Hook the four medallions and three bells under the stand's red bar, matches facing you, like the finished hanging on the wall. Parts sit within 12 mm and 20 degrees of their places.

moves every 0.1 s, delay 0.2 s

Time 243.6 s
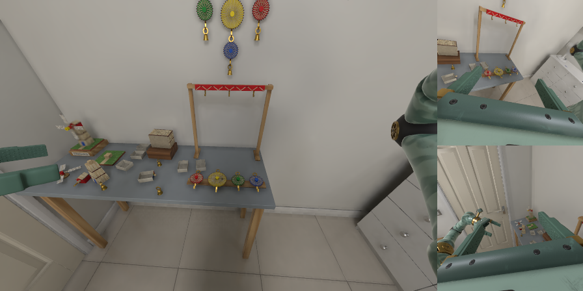C535 R508483302404508528527490596110e601533312 L438536293559533574580486442110e368557204 E484535

hold
B501500499
B504499496
R500500500 L500500500 B508498493
B512497489
B516496485
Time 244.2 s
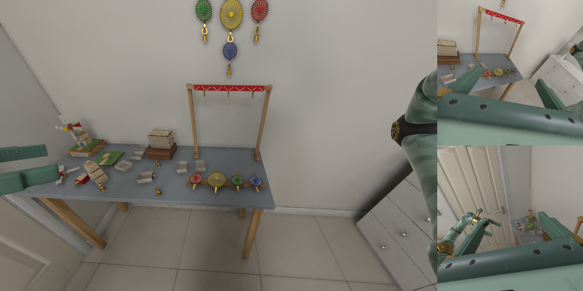C535 R508483302404508528527490596110e601533312 L438536293559533574580486442110e368557204 E484535

B519495482
B522494479
B525493477
B528492475
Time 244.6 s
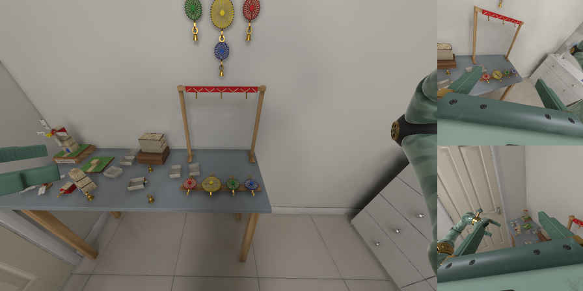C535 R508483302404508528527490596110e600533312 L438536293559533574580486442110e369558202 E484535

B529491473
B530491471
B531491471
B532491471
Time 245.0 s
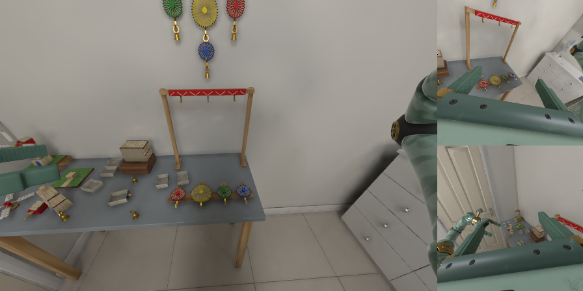C535 R508483302404509528527490596110e600533311 L438536293559533574580486442110e369557201 E484535

B532491471
B530492472
B529492473
B527492474
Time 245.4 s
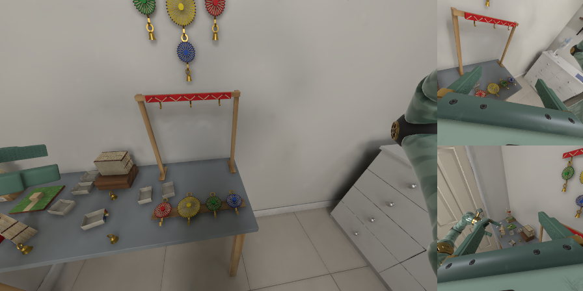C535 R508483302404509528527490596110e600533311 L438536293559533573580486442110e369557201 E484535

B525493477
B522494479
B519495482
B516496485
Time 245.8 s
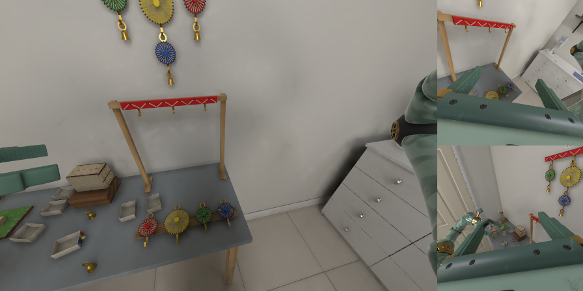C535 R508483302404508528527490596110e600533311 L438536293559533573580486442110e368557202 E484535

B512497489
B508498493
hold
hold
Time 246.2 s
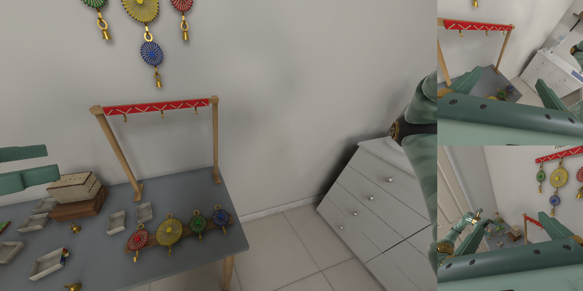C535 R508483302404509528527490596110e601533311 L438536293559533573580486442110e368557203 E484535

hold
hold
hold
hold
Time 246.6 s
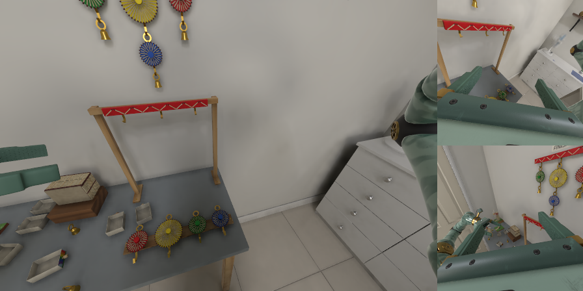C535 R508483302404508528527490596110e601533312 L438536293559533574580486442110e368557204 E484535

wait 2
E512502
E538506
E572512
E602517
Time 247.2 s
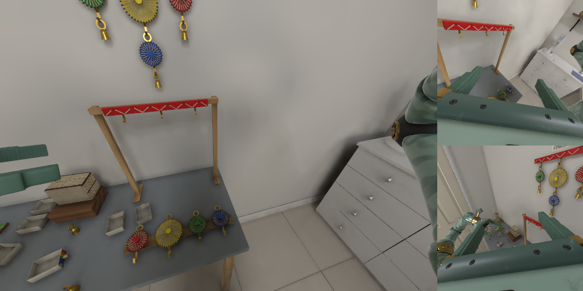C535 R509483302405508529528490595110e601533311 L439536293560533573580486441110e368557205 E485535

E617520
E613519
E591515
E557509
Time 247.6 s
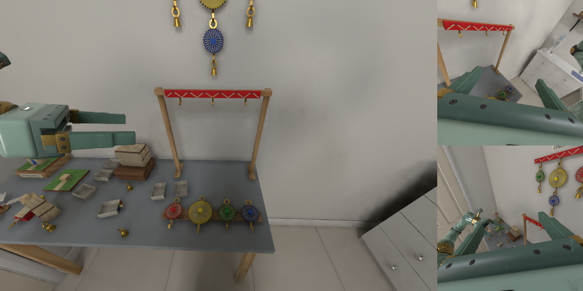C538 R530482298417508556555490583110e621532279 L460535310579533552559486421110e367556246 E502538

hold
hold
hold
hold
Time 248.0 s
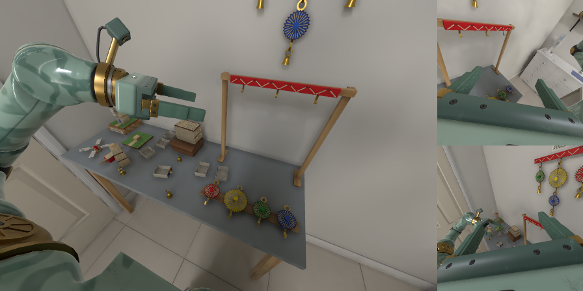C541 R553481283444508582582490557110e631531233 L493534320592533520525486404110e383555296 E523542

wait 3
L501500498500501499500
L504499496500503498500e501501501
L509498493500506495500e501501501
L512497490500509492500e502502501
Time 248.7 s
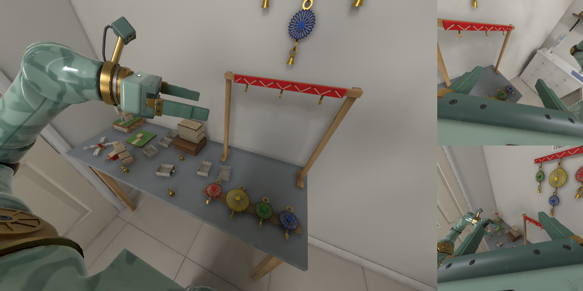C541 R554481283445508583582490556110e631531231 L494534320593532518524485404110e383556297 E524542

L515496487500511489500e503507502
L516494487499511486500e505508503
L517491490498510483500e505509504
L516488495497507480500e506510504
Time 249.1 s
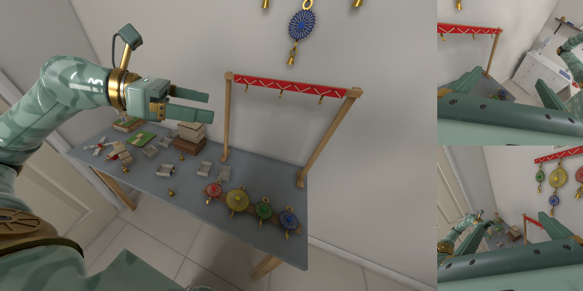C541 R554481283445508583582490556110e631531231 L499533316597522506510484402110e384557298 E524542

L514488503496503478500e507511504
L513492512493498478500e507511504
L511499523491491480500e507513503
L509509534489484484500e508513503
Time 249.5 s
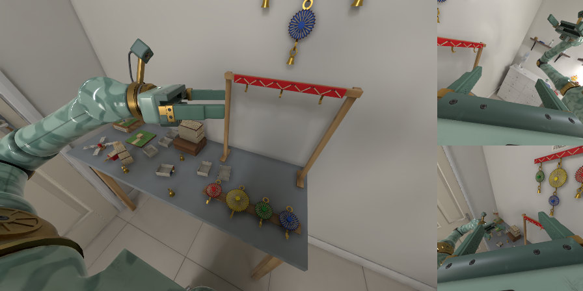C541 R554481283445508583582490556110e631530231 L506528314600494495494479402110e387561299 E524542

L508525542488479489500e508513503
L506541544487476496500e508512503
L504565549485471507500e508512503
L501580541485472516500e508511503
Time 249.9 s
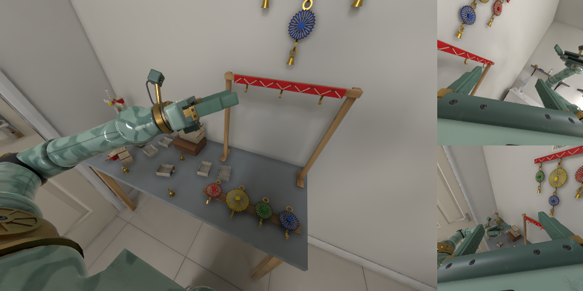C541 R554481283445508583582490556110e631531231 L510530325595472512503468405110e390566301 E524542

L496590528486476523500e506509502
L491597515487480530500e507508502
L486597502488485534500e507508502
L482592491489491536500
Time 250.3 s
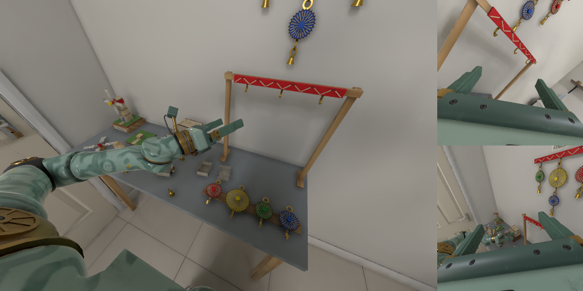C541 R554481283445509583582490556110e631530231 L511563344583494555546453425110e394572302 E524542

L479585482490495536500
L477572478491499533500
L476560476492502529500
L479546478493503524500
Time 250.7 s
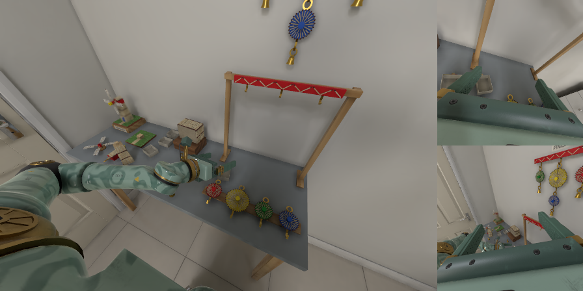C541 R554481283445509583582490556110e631531231 L504602342565541564576474440110e396575303 E524542

L483533481495503519500
L489521487497503513500
L494510493498502506500
hold
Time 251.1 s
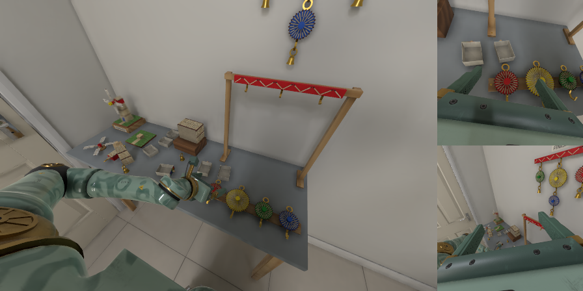C541 R554481283445508583582490556110e631531231 L496623333547567557579497439110e398577303 E524542

hold
hold
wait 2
L500499500
hold
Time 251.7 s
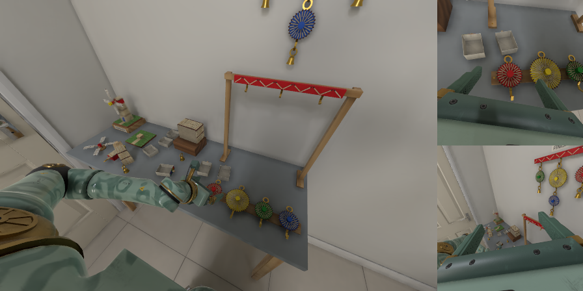C541 R554481283445508583582490556110e631531231 L494626331544571555578500437110e398577303 E524542

L500499500
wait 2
L504504503500500500460
L508510507500500500460
L510515510500500499460
L510518510500500499464
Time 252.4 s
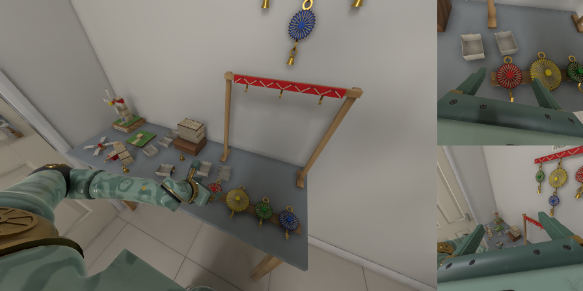C541 R554481283445508583582490556110e631531231 L495627332544571555578500437078e399578303 E524542

L507515506
L503510502
hold
L500501500
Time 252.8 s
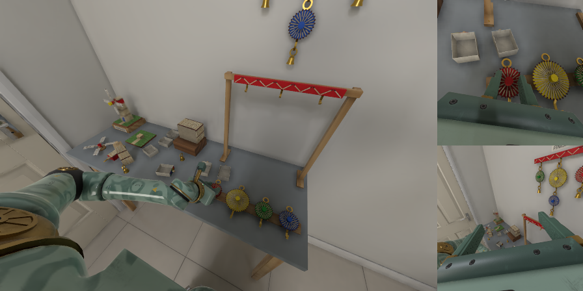C541 R554481283445509583582490556110e631531231 L499633336545571555578499437034e403582303 E524542

hold
hold
L500499499500500500480
hold
hold
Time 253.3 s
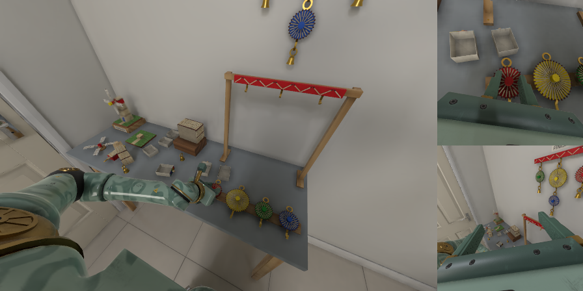C541 R554481283445508583582490556110e631531231 L499634336545571555578499437034e403582303 E524542

L499500500
L500499500
L500496500
L502490500501500499500
L509481502505500498500
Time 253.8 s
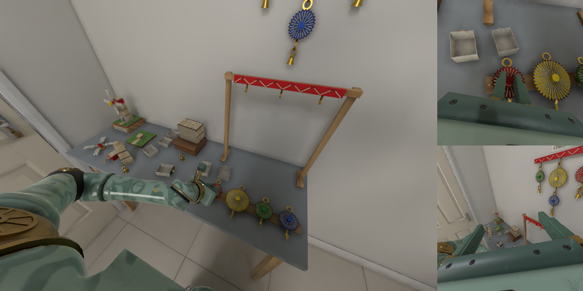C541 R554481283445508583582490556110e631531231 L499634336545571555578499437017e403582303 E524542

L518473503510500496500
L530466505516500493500
L539462506520500491500
L545460506524499489500
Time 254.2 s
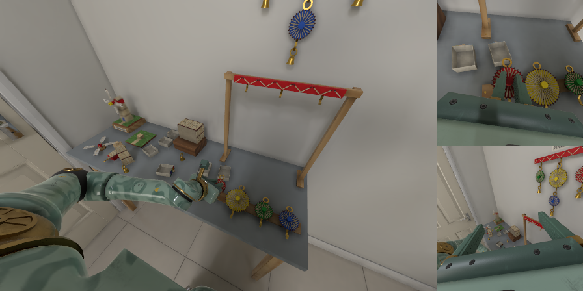C541 R554481283445508583582490556110e631531231 L503627337547565560578501437017e405583304 E524542

L548460506526499488500
L549459505527500488500e543520502
L549459505528500488500e545513505
L548459504527500488500e546509505
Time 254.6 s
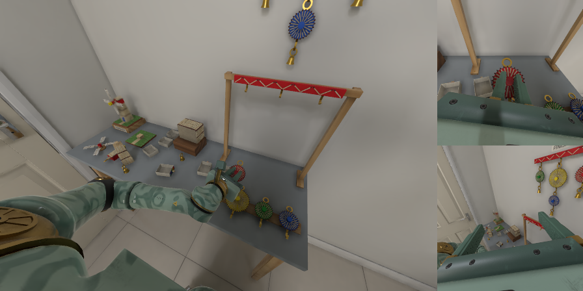C541 R554481283445509583582490556110e631531231 L523608340554530579580511441017e419594304 E524542

L548459503527501489500
L548459502527501489500
L548459502527500489500
L548460501527500489500
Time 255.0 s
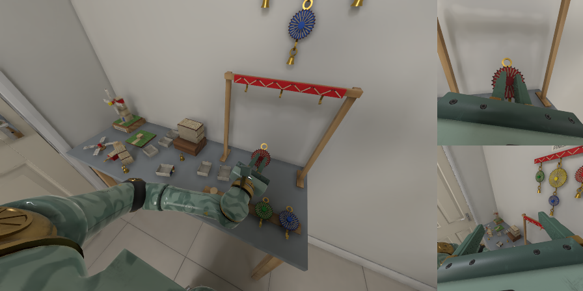C541 R554481283445509583582490556110e631531231 L543591342555489583583520448017e439598306 E524542

L546461500526501489500
L542465499524501490500
L536469499521501492500
L525479499515500495500
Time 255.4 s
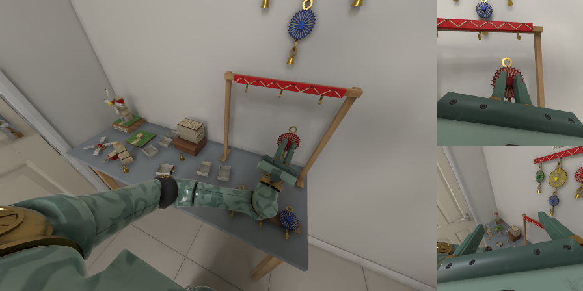C541 R554481283445509583582490556110e631530231 L561576343550454574587524456017e461595308 E524542

L516486500510500496500
L507494500
hold
hold
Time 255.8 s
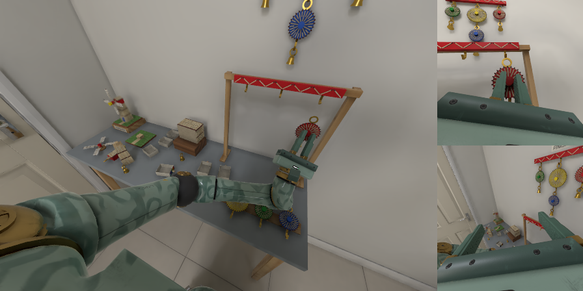C541 R554481283445508583582490556110e631531231 L573566343544433559589525463017e476590307 E524542

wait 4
L499500500
hold
hold
hold
L501492502
L503485505500501500500
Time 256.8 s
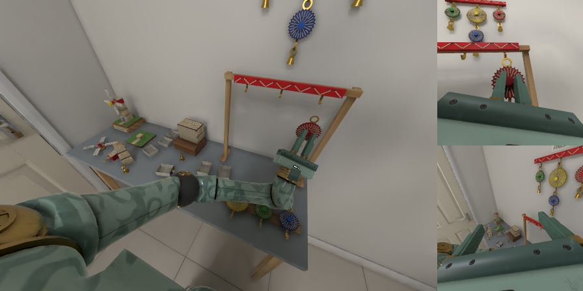C541 R554481283445508583582490556110e631531231 L573566343544433560589525462017e477590307 E524542

L505479509
L506477512500501501500e503484512
L506483513
L506493513500501500500
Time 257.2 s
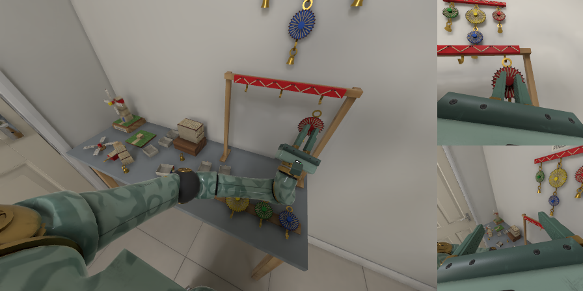C541 R554481283445508583582490556110e631531231 L574562344545433559589525462017e478587309 E524542

L505501511
L503505507
L501505503
L500504501
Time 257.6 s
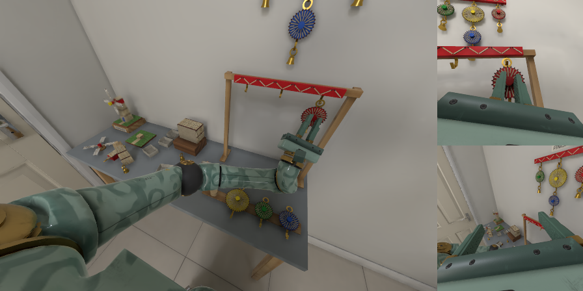C541 R554481283445508583582490556110e631531231 L576557350545433559588526461017e480583311 E524542

L500502500
hold
hold
hold
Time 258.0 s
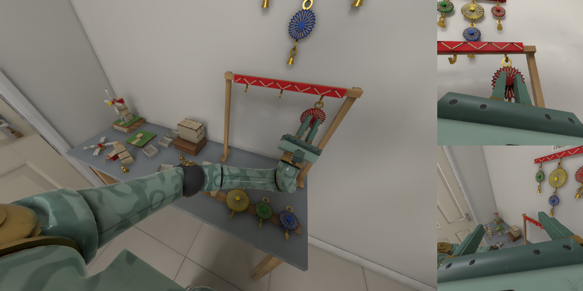C541 R554481283445508583582490556110e631531231 L577559351546433559588526461017e481583310 E524542

L500499500500500500517
hold
hold
hold
L498500498
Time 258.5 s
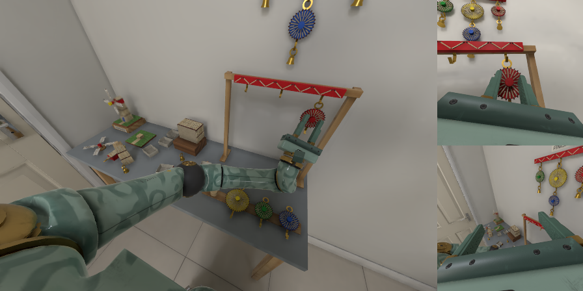C541 R554481283445508583582490556110e631531231 L577559351546433559588526461034e481583310 E524542

L497500494
L494501490499500501500
L490504486497500502500
L484511483493500503500
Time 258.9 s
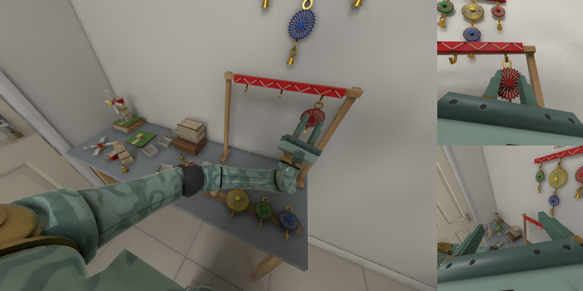C541 R554481283445508583582490556110e631531231 L577559350546433559588526461034e480583310 E524542

L479518482488500505500
L475526484484499507500
L471533487479499509500e465520495
L469537489477500510500
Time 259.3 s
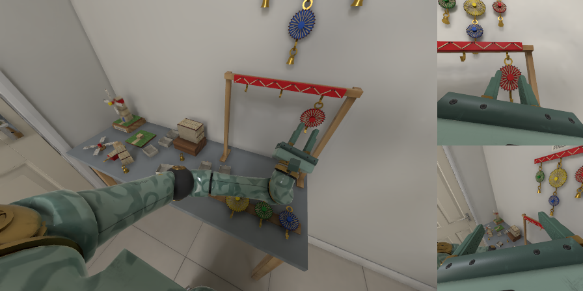C541 R554481283444508583582490556110e631531231 L572562345548440564587526459034e471589310 E524542

L468540489476500510500
L467540488475499510500
L468540488475499511500
L468540487476499511500e471511487
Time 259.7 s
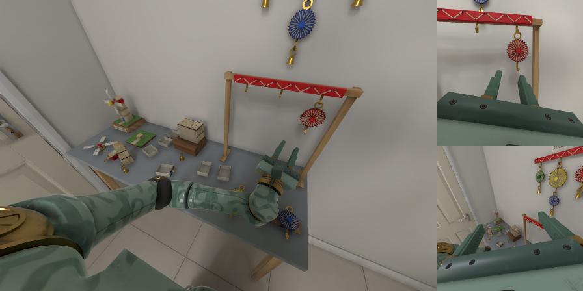C541 R554481283444508583582490556110e631530231 L558579338555473579583523450034e456597307 E524542

L467540487476499511500
L466540486475499511500
L466540486475499511500
L466540485475499511500
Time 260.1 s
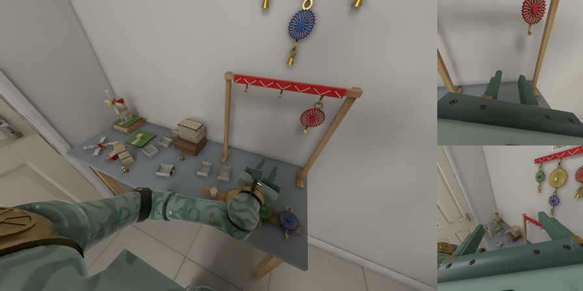C541 R554481283444508583582490556110e631531231 L544596333556512582580517443034e443603301 E524542

L466540485475499511500
L468537485477499510500
L472532487480499509500
L478524489484499508500
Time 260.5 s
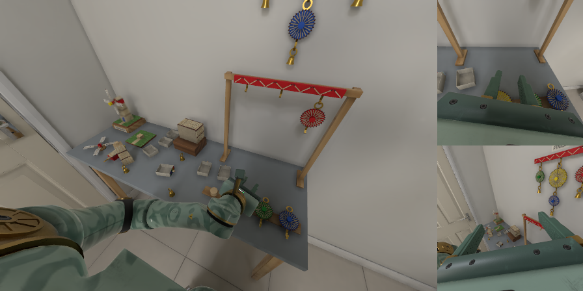C541 R554481283444508583582490556110e631531231 L530613326551549571578507438034e432606295 E524542

L485516492489500505500
L492509496494500503500
L496504499
hold
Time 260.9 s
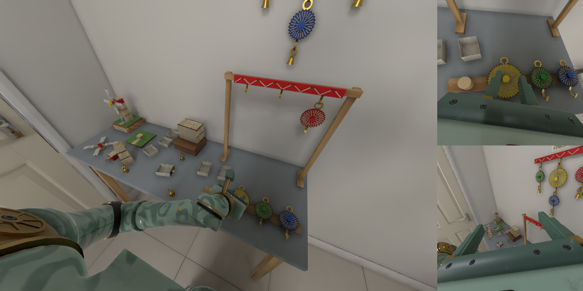C541 R554481283445508583582490556110e631531231 L521624321545569557578501438034e426605292 E524542

hold
hold
L503505503500500499500
L506511507
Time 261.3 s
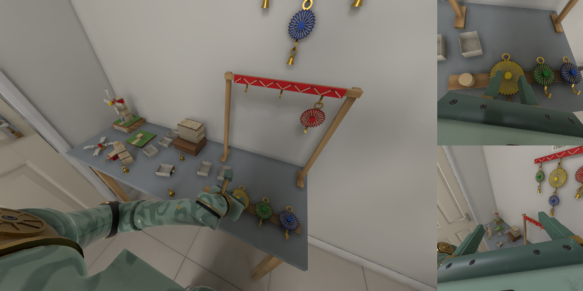C541 R554481283445508583582490556110e631531231 L520625321544570556578501438034e425605292 E524542

L507517510500500498500
L507520510
L504516507
L502510502
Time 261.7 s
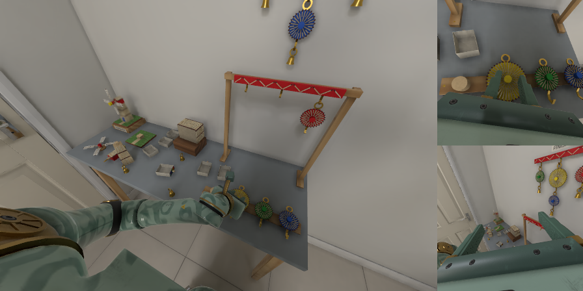C541 R554481283445508583582490556110e631531231 L522629324545570556578499438034e426605293 E524542

hold
L500501499500500499500
hold
hold
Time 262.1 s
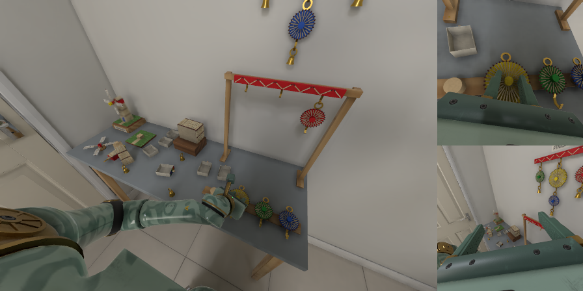C541 R554481283445508583582490556110e631531231 L523634326546569556578499438034e426605293 E524542

L499500500500500500479
hold
hold
hold
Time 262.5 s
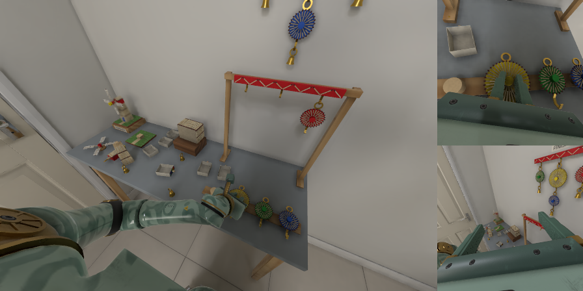C541 R554481283445508583582490556110e631531231 L523634326546569556578498438017e426605293 E524542

L500499500
L500495500
L501489501502500500500
L504481504505500498500
L507474508509500496500
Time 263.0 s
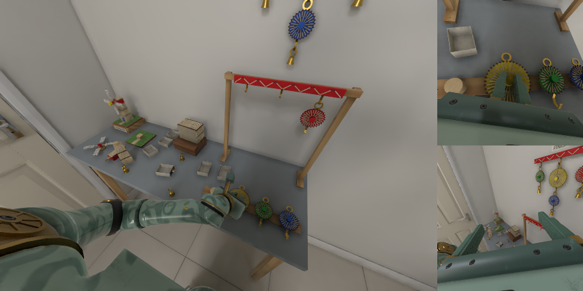C541 R554481283445508583582490556110e631531231 L523633326546569556578498438017e426605293 E524542

L511468513515500493500
L514464518521500491500
L516461520525500489500
L517460521526500488500
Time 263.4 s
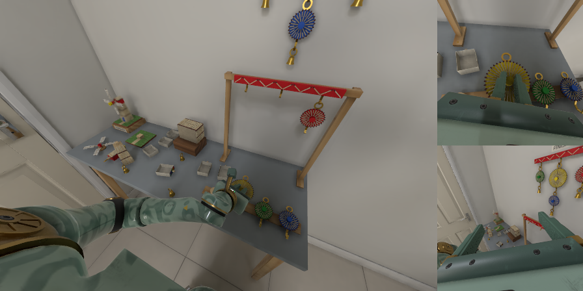C541 R554481283445508583582490556110e631531231 L526621330550555566578503438017e427604295 E524542

L517461520527500488500
L516461520527500489500
L516461519527500488500
L516460518527501488500
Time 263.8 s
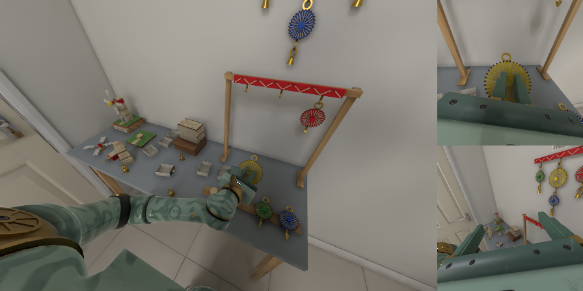C541 R554481283445508583582490556110e631531231 L533605339556518581580514442017e430603297 E524542

L516460517527501488500
L515460517527500489500
L515460516527500488500e523490516
L514461515527500488500
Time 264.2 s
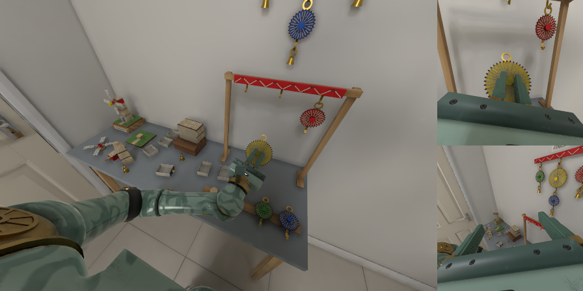C541 R554481283445508583582490556110e631531231 L540588347555477580583521449017e436602301 E524542

L512465513524500490500
L511471510520500492500
L507479507515500494500
L504486504510500496500
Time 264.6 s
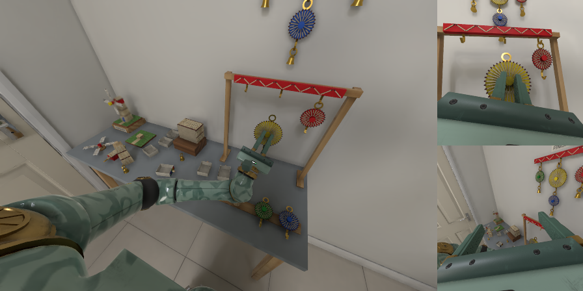C541 R554481283445508583582490556110e631531231 L545575353549445567587525457017e446597307 E524542

L502493502
L500497500501500499500
hold
hold
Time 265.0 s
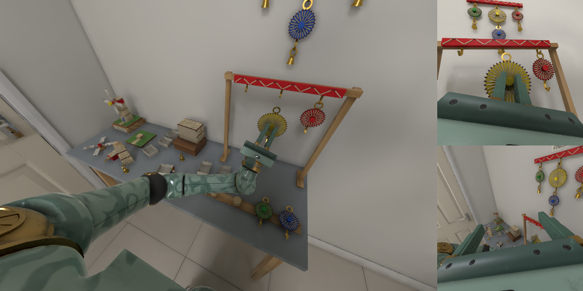C541 R554481283445508583582490556110e631531231 L548568355545432557588526461017e452595310 E524542

L501494502
L502487505500501500500
L503480509
L503478512500501500500
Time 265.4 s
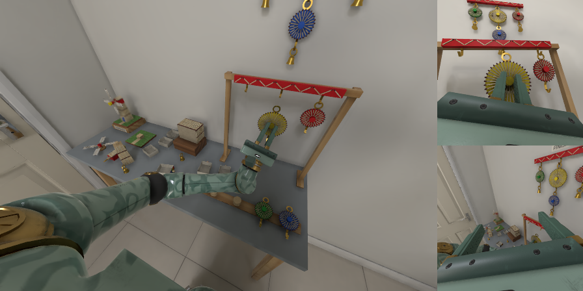C541 R554481283445508583582490556110e631531231 L548567356545432557588525461017e452595310 E524542

L505485513500501500500
L505495513
L504503510
L503505506
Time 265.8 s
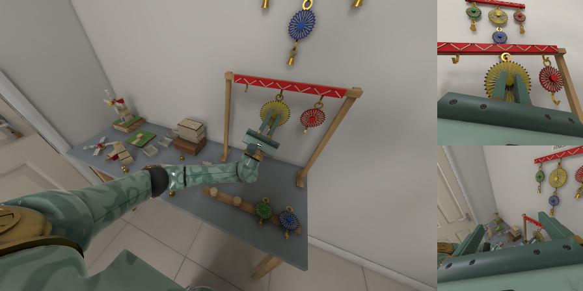C541 R554481283445508583582490556110e631531231 L549560360546432557588525459017e453591313 E524542

L502505503
L500503501
L500501500
hold
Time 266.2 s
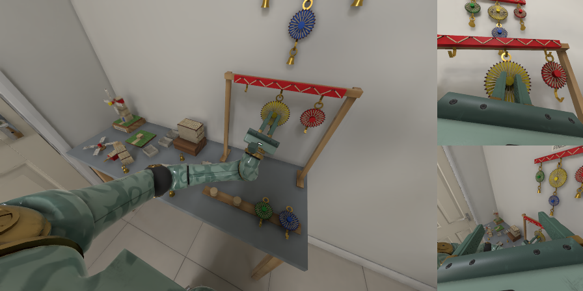C541 R554481283445508583582490556110e631531231 L551562363546432557588525459017e456590314 E524542

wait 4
L499499499
hold
hold
hold
L500500500500500500517
